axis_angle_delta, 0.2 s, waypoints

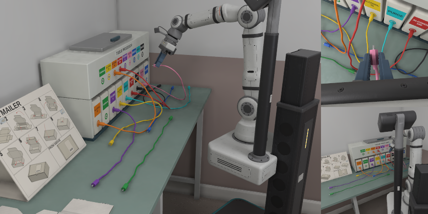R 524 152 255, 27 43 -86, 84 -54 -1, 14. Base. Camera -762 1444 713, 65 -67 -35, -71 -70 0

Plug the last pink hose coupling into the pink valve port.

position: 5.7 -1.3 0.2; rotation: 0.02 -0.04 -1.00 12.0; gripper: 0.0
